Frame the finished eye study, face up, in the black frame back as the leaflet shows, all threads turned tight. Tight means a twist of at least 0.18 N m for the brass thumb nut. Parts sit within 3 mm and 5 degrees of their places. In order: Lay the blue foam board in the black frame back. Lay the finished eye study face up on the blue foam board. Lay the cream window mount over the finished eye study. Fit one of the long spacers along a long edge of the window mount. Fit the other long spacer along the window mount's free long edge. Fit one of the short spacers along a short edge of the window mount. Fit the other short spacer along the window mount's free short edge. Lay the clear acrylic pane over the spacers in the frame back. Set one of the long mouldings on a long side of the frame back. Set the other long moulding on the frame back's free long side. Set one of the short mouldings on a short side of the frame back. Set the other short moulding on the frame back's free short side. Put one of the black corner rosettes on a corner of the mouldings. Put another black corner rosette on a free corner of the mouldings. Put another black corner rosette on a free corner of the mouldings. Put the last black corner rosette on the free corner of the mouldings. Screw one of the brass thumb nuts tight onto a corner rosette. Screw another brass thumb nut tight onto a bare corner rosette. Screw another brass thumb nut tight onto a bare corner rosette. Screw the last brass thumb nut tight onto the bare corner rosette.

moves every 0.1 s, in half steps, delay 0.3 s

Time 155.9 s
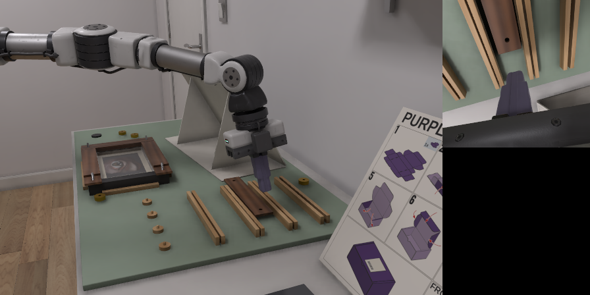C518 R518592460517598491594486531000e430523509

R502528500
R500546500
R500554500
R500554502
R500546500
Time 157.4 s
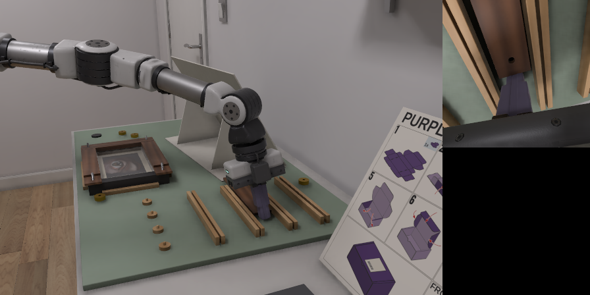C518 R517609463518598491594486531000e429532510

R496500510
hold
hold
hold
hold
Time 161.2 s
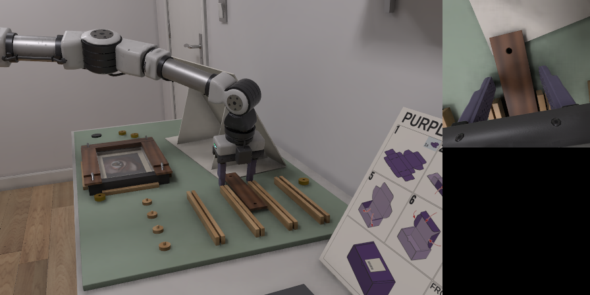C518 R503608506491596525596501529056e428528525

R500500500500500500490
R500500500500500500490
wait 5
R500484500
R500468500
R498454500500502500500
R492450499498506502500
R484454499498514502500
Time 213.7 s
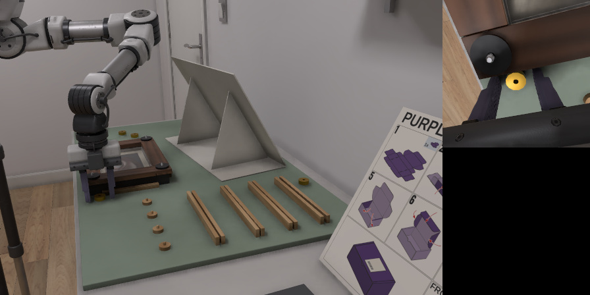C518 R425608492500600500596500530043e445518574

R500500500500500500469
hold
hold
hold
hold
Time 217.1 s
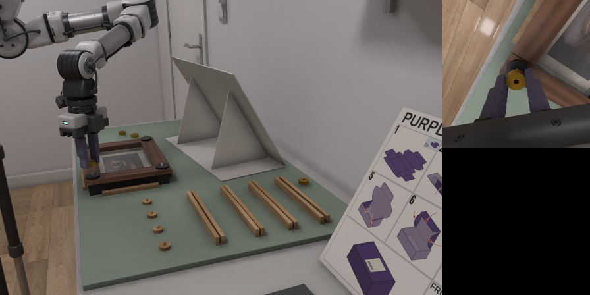C518 R419592503500600500547500589025e442508586

R500512500
R500512500
R500510500
hold
hold
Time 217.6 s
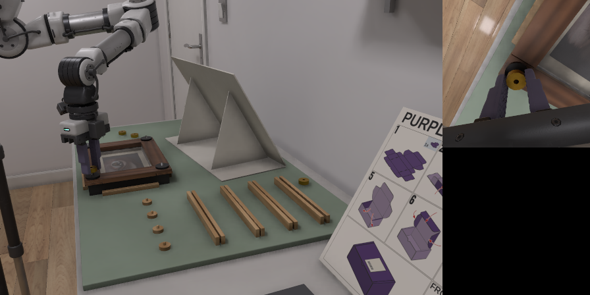C518 R419595503501600500547500589025e443510586

R500504500500544500504
R500504500500590500500
R500504500500612500500
R500504500500614500500
R500504500500614500500
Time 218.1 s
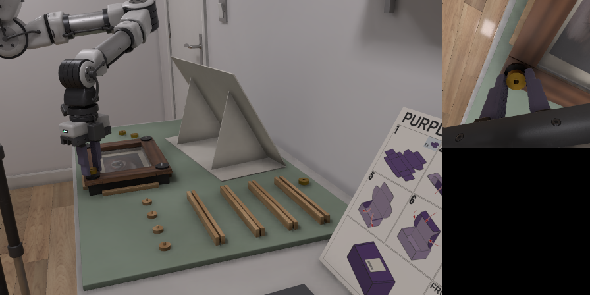C518 R419596503501600500563500578025e443510585

R500504500500614500500
R500504500500614500500
R500504500500614500500
R500504500500614500500
R500504500500614500500
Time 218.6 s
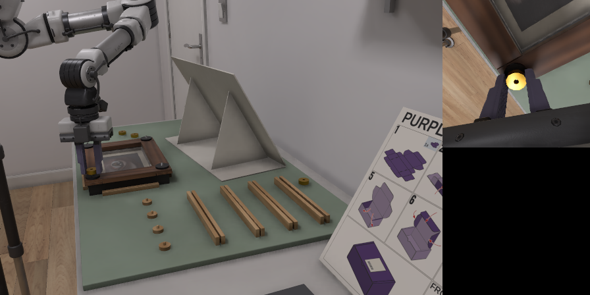C518 R419596503500600499600500490025e443508585

R500504500500616500500
R500504500500616498500
R500504500500614498500
R498504500500614500500
R498504500500614500500
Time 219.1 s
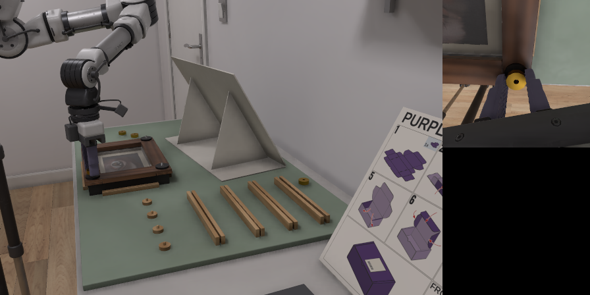C518 R419596503499600500545500411025e443506584

R500504500500614500500
R500504500500614500500
R500504500500614500500
R500504500500616500500
R500504500502616500500
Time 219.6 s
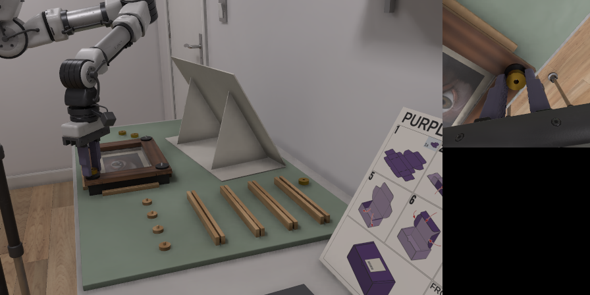C518 R419596503500600500450500413025e442505583

R500502500500614500500
R500502500500606500500
R500502500500570500500
hold
R500502500500506500500
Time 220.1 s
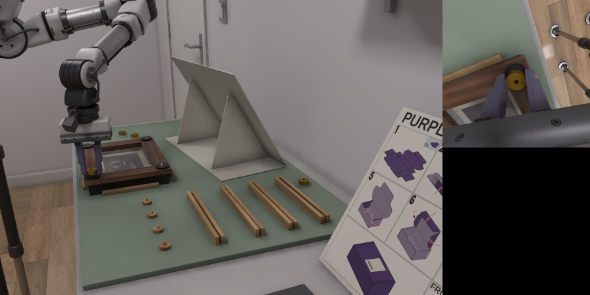C518 R419596503500600500400500495025e442503583

hold
hold
R500502500500500500510
R500502500500500500508
hold
R500502500
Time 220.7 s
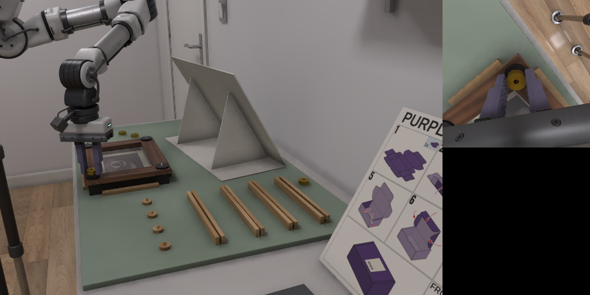C518 R419596503500600500401500516025e442503582

R500500500500492500500
R500500500500454500500
R500500500500410500500
R500500500500388500500
R500500500500382500500
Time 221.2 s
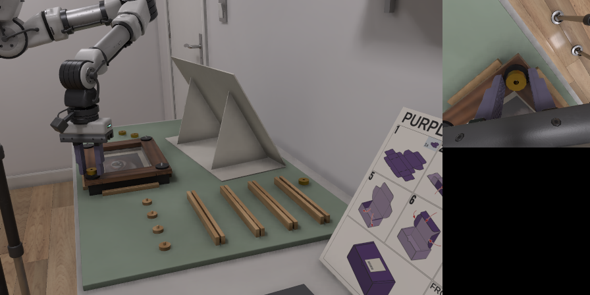C518 R419596503500600500401500515033e442503582

R500500500500382500500
R500500500500382500500
R500500500500382500500
R500500500500382500500
R500500500500382500500
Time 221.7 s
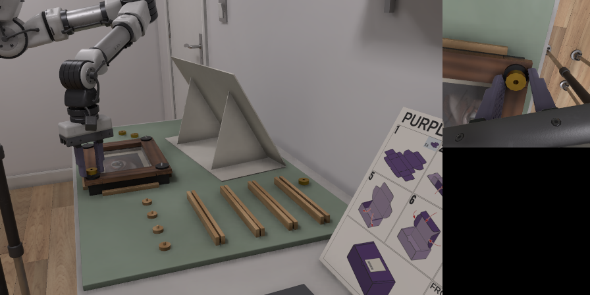C518 R419596503500600500428500430033e442504583

R500500500500382500500
R500500500500382500500
R500500500500382500500
R500500500500382500500e501514506
R500500500500382500500
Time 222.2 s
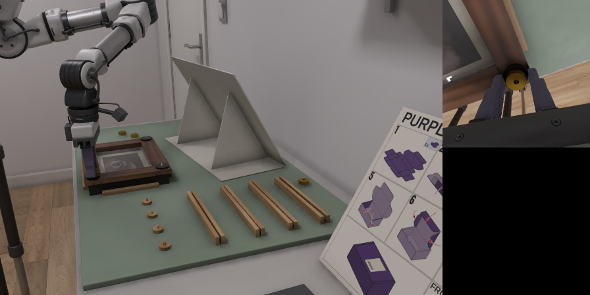C518 R419596503499600500524500403033e443505583

R500502500500382500500
R500500500500382500500
R500500500500382500500
R500500500500382500500
R500500500500382500500
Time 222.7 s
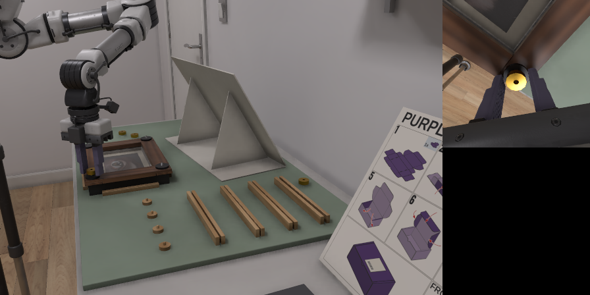C518 R419596503500600500596500472033e443508584

R500500500500382500500
R500500500500382498500
R500500500500382498500
R500500500500382500500
R500500500500382500500e501520504
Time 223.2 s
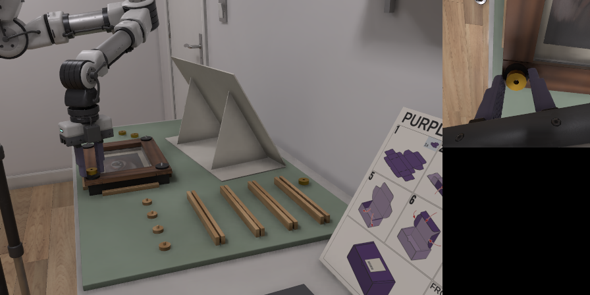C518 R419596503500600500573500568033e443510585

R500500500500382500500
R500502500500382500493
R500500500500382500500
R500500500500398500500
R500500500500474500493
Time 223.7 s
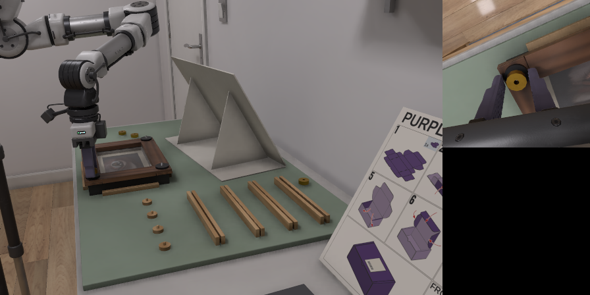C518 R419596503500600500478500597033e443513586

R500500500500558500500
R500500500500608500493
R500500500500618500500
R500500500500618500500
R500500500500618500500
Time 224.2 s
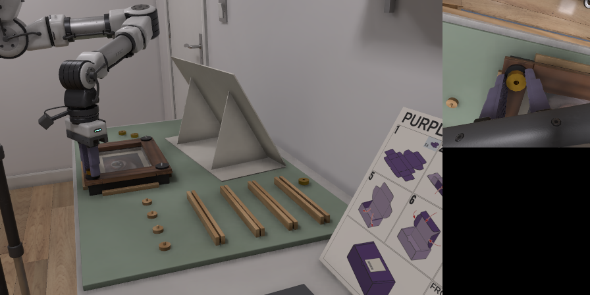C518 R419596503500600500439500579025e443515586

R500500500500618500500
R500500500500618500500
R500500500500618500500
R500500500500618500500
R500500500500618500500
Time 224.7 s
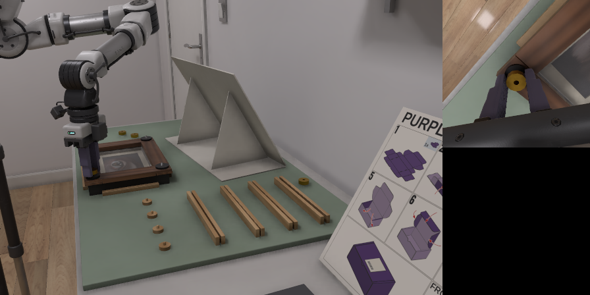C518 R419596503500600500537500593025e443512585

R500500498500618500500
R500500498500618500500
R500500498500618500500
R500500500500618500500
R498500500500618500500
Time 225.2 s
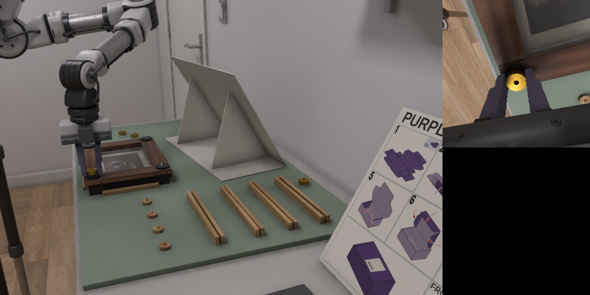C518 R419596503500600500599500515025e443509585

R498500500500618500500
R498500500500618500500
R498498500500618500500
R498498500500618500500
R498498500500618500500
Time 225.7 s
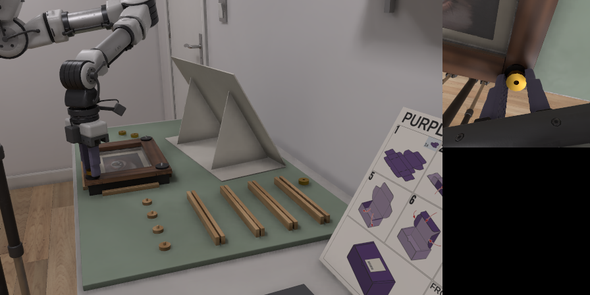C518 R419597503500600500563500422025e443507584

R498498500500618500500
R498498500500618500500
R500498500500620500500
R500498500500620500500
R500498500500618500500
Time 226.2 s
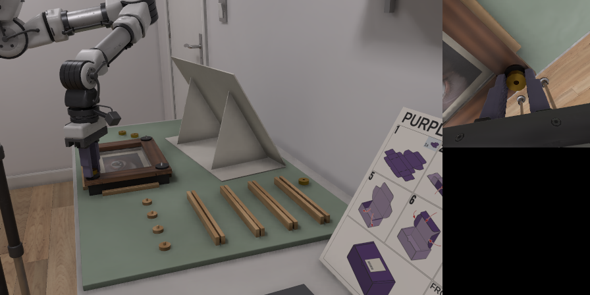C518 R419597503500600500465500406025e442505583

R500498500500618500500
R500498500500610500510
R500498500500572500508
hold
hold
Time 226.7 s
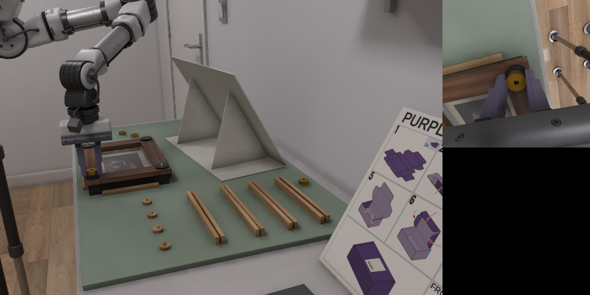C518 R419597503500600500401500484025e442504583

hold
hold
hold
hold
hold
R500500500500454500500
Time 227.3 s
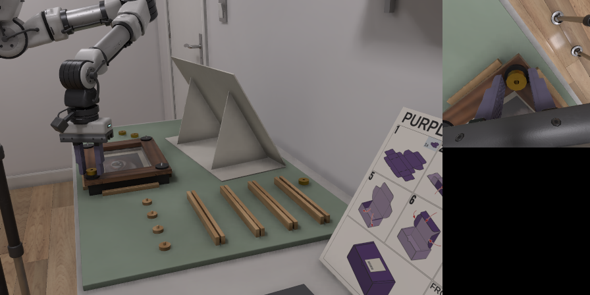C518 R419596503500600500401500515033e442503582

R500500500500408500500
R500500500500384500500
R500500500500384500500
R500500500500382500500
R500500500500382500500
R500500500500382500500
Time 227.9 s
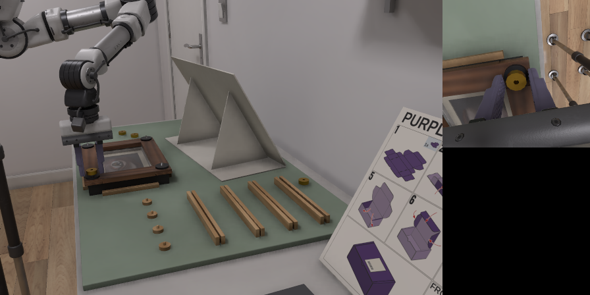C518 R419596503500600500411500455033e442504583

R500500500500382500500
R500500500500382500500
R500500500500382500500
R500500500500382500500
R500500500500382500500
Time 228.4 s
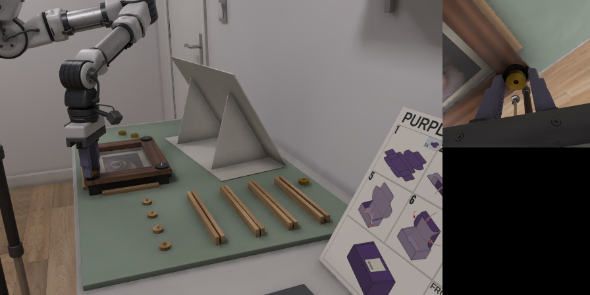C518 R419596503500600500493500400033e443505583

R500500500500384500500
R500500500500384500500
R500500500498382500500
R500500500498382500500
R500500500500382500500
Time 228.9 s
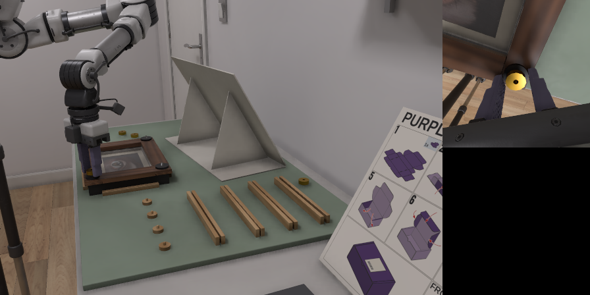C518 R419596503500600500582500443033e443506584

R500500500500382500500
R500500500500382500500
R500500500500382500500e501518504
R500500500500382500500
R500500500500382500500
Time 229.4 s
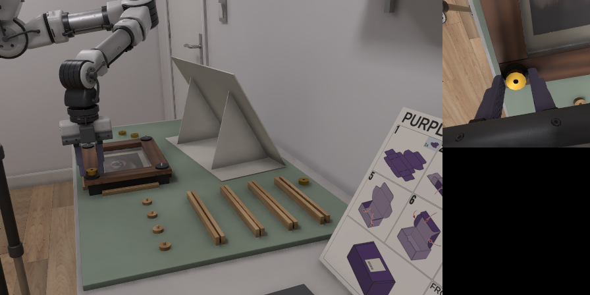C518 R419596503500600500590500543033e443508584

R500500500500382500500
R500500500500382500500
R500502500500382500500
R500500502500382500493
R500500502500382500500
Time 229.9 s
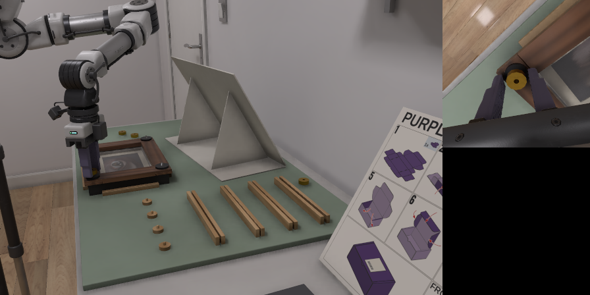C518 R419596503500600500509500600033e443512585

R500500500500398500500
R500500498500476500500
R500500498500560500493
R500500500500608500500
R500500500500618500500
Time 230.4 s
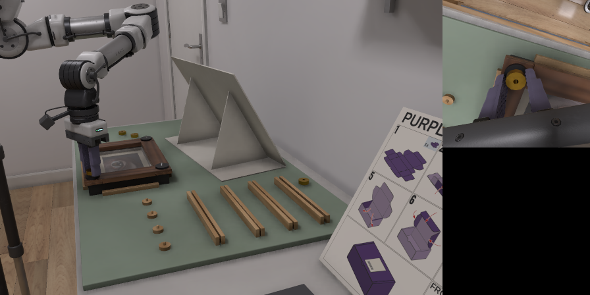C518 R419596503500600500424500565026e443515586

R500500500500618500500
R500500500500618500493
R500500500500618500504
R500500500500618500500
R500500500500618500500
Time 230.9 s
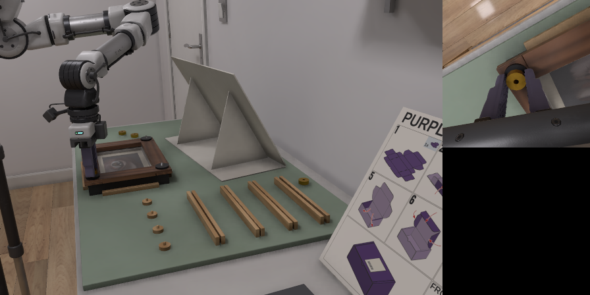C518 R419596503500600500508500600024e443512585

R500500500500618500500
R500500500500618500500
R500500500500618500500
R500500500500618500500
R500500500500618500500
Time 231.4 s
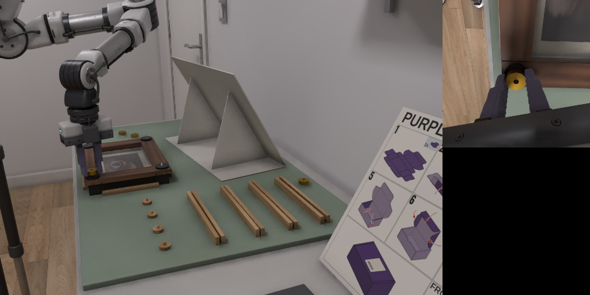C518 R419596503500600500590500544024e443509585

R500500500500618500500
R500498500500618500500
R500498500500618500500
R500498500500618500500
R500498500500618500500
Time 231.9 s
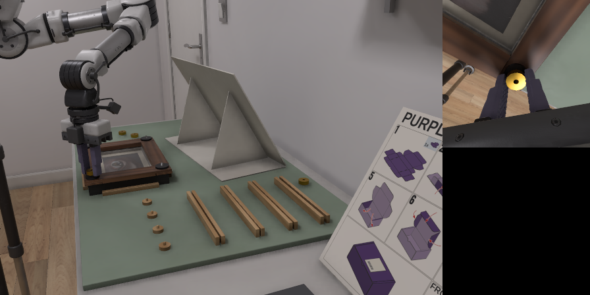C518 R419597503500600500583500445024e443507584

R500498500500618500500
R500498500500618500500
R500498500500618500500
R500498500500618500500
R500498500500618500500
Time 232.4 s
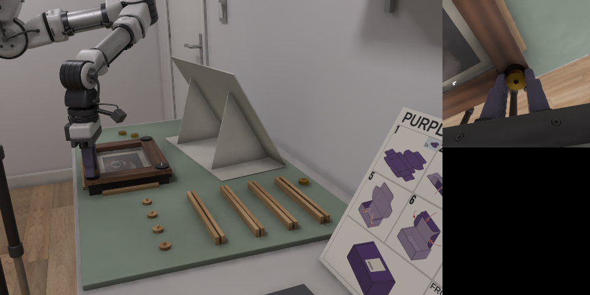C518 R419597503499600500494500400024e443506584

R500498500500618500500
R500498500500618500500
R500498500500618500500
R500498500500610500510
R500498500500572500509
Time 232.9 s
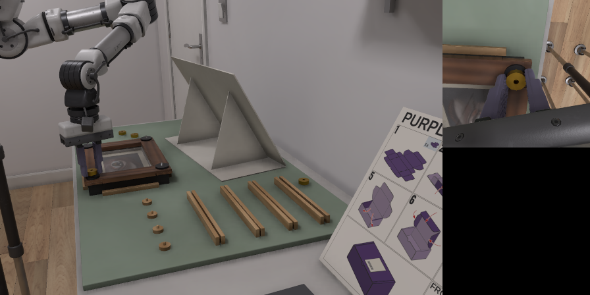C518 R419597503500600501411500454024e442505583

R500498500500530500500
hold
hold
hold
hold
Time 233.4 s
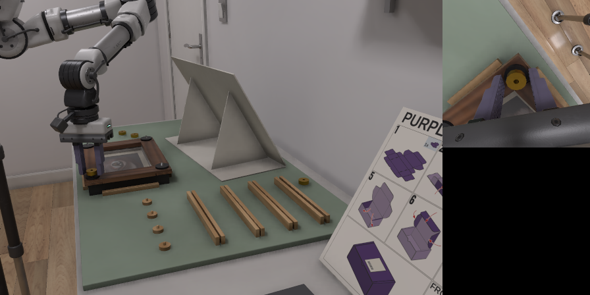C518 R419596503500600500401500516034e442504582

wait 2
R500500500500454500500
R500500500500408500500
R500500500500384500500
R500500500500382500500
R500500500500382500500
R500500498500382500500
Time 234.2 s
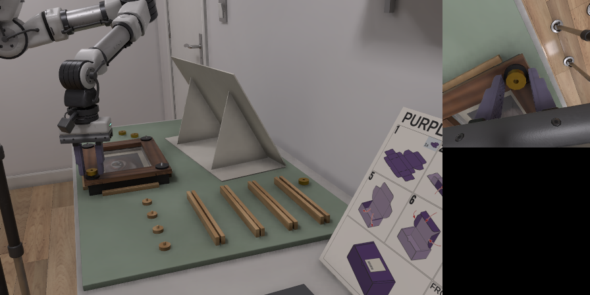C518 R419596503500600501401500485033e442504583

R500500498500382500500
R500500500500382500500
R500500500500382500500
R500500500500382500500
R500500500500382500500
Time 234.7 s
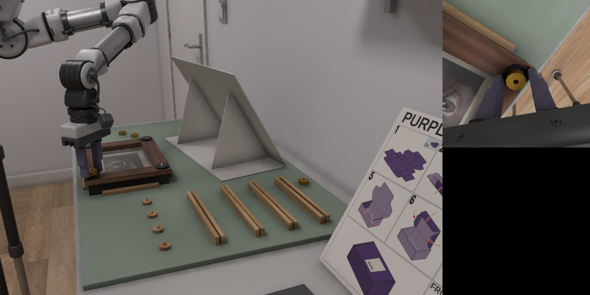C518 R419596503499600500462500407033e443505583

R500500500500382500500
R500500500500382500500
R500500500500382500500
R500500500500382500500
R500500500500382500500
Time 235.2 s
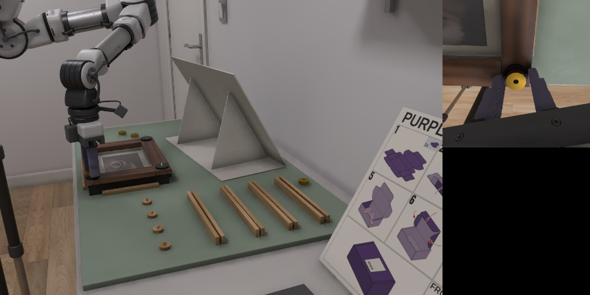C518 R419596503499600500561500421033e443506584

R500500500500382500500
R500500500500382500500e501514506
R500500500500382500500
R500500500500382500500
R500500500500382498500
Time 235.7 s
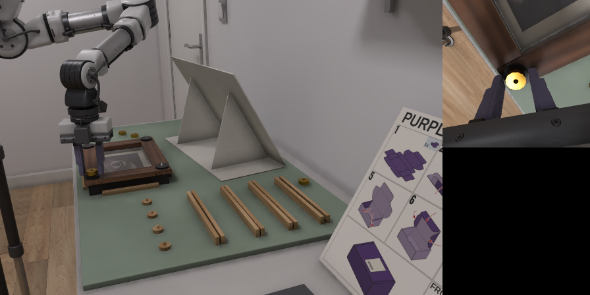C518 R419596503500600500599501513033e443508584

R500500500500382498500
R500500500500384500500
R500500502500382500500
R500500502500382500500
R500500500500382500493
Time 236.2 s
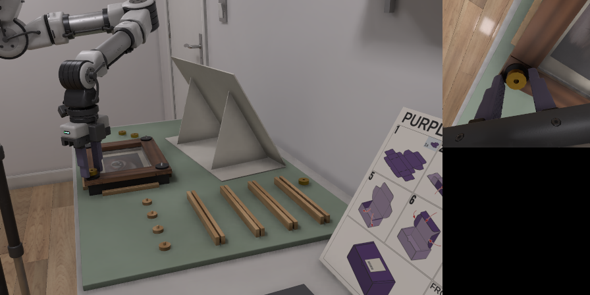C518 R419596503501600500539500592033e443510585

R500500500500382500500
R500500500500398500500e501518506
R500500500500474500493
R500500500500560500500
R500500500500608500493
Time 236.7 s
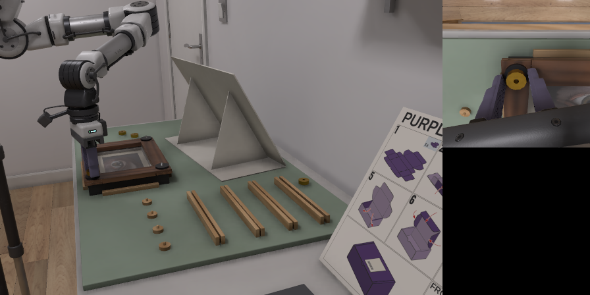C518 R419596503500600500440500580026e443513586

R500500500500618500500
R500500500500618500500
R500500500500618500500
R500500500500618500500
R500500500500618500500
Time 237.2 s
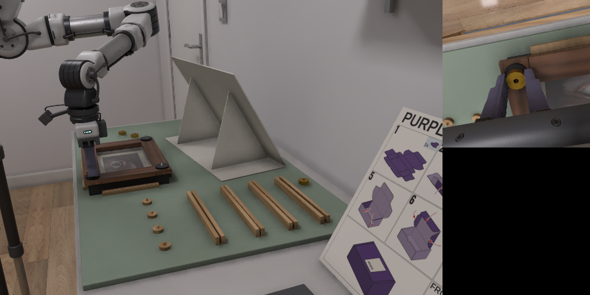C518 R419596503500600500476500597023e443513586

R500500500500618500500
R500500500500618500500
R500500500500618500500
R500500500500618500500
R500500500500618500500
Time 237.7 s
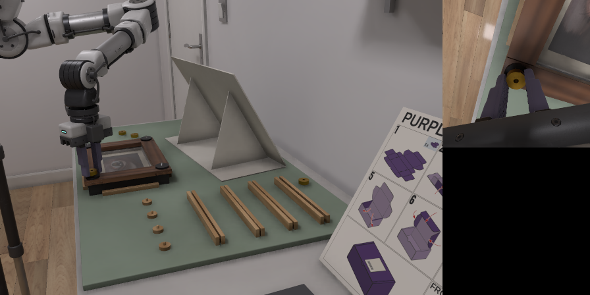C518 R419596503500600500572500569023e443510585

R500500500500618500500
R500500500500618500500
R500500500500618500500
R500500500500618500500
R500500500500618500500
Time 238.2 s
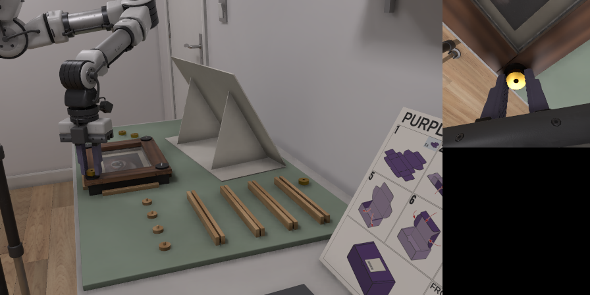C518 R419596503500600500596500473023e443508584

R502500500500618500500
R502500500500618500500
R502500500500618500500
R502500500500618500500
R502500500500618500500
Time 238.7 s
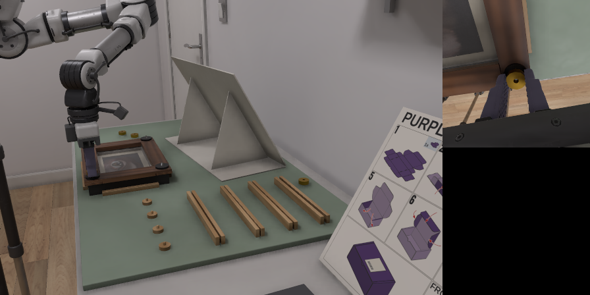C518 R419596503499600500525500403023e443506584

R502500500500618500500
R502500498500618500500
R500500498500618500500
R500498498500618500500
R500498498500610500510
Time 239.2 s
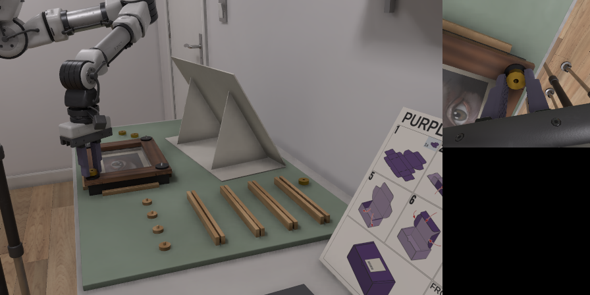C518 R419596503499600500429500429023e442505583

R500498498500572500500
R500498498500530500500
hold
hold
hold
